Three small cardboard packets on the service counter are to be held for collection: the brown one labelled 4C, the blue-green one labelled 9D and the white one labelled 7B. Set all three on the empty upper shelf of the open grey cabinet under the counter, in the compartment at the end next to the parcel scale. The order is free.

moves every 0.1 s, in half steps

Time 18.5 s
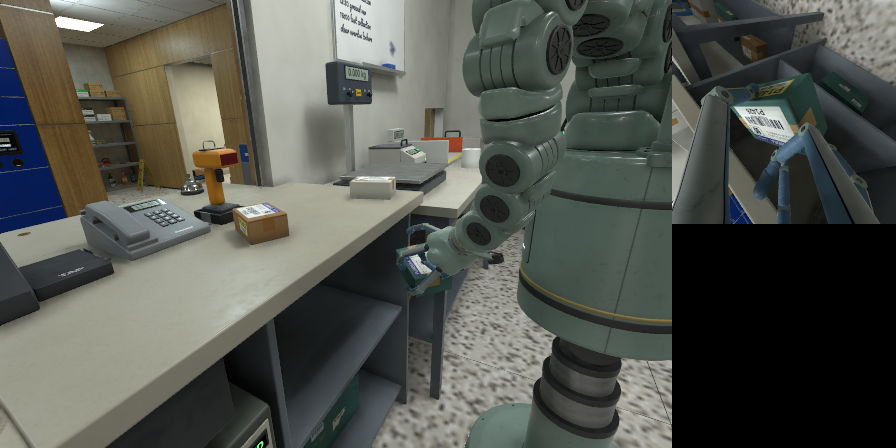C518 R544588420479565573410515460088t500430697i462512616m527537694r480528694l405469692e550487349

R500548500e500548500
R500546500e500544500
R500546500e501546498
R500544500e501542498
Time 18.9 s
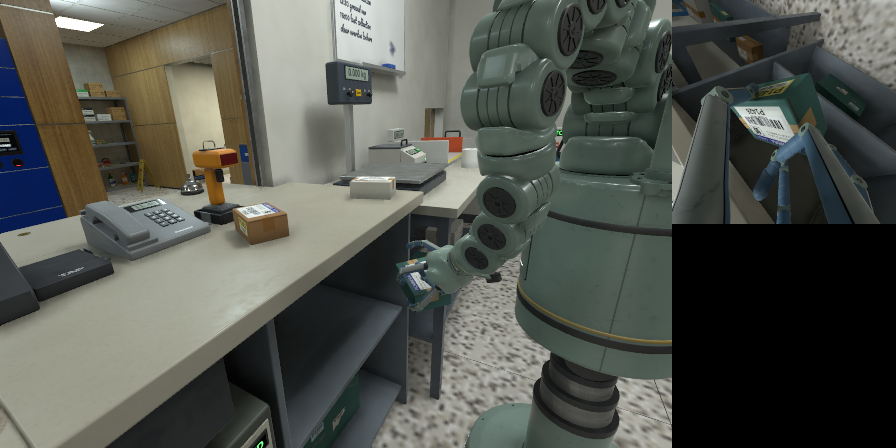C518 R544599421479565573410515460088t500430697i462512616m527537694r480528694l405469692e550498349

R500546500e500544500
R500544500e498542499
R500546500e498544499
R500546500e500546500
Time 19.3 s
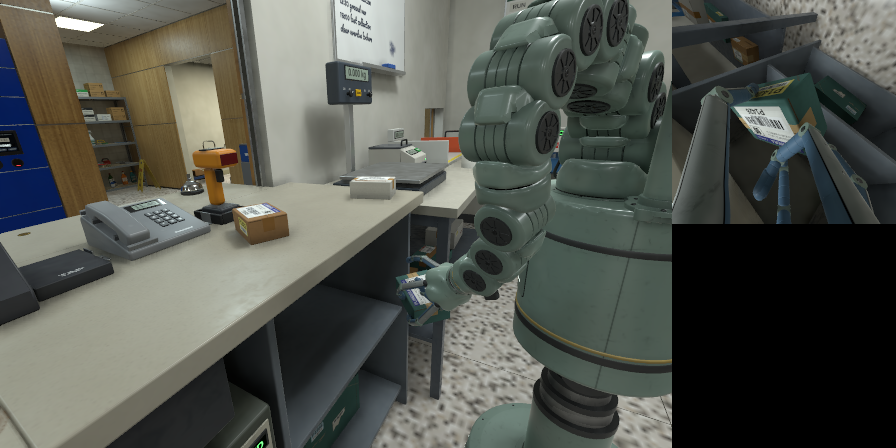C518 R544608421479565573410515460088t500430697i462512616m527537694r480528694l405469692e550507349

R500544500e500544500
R500536500e500534500
R500528500e500528500
R500518500
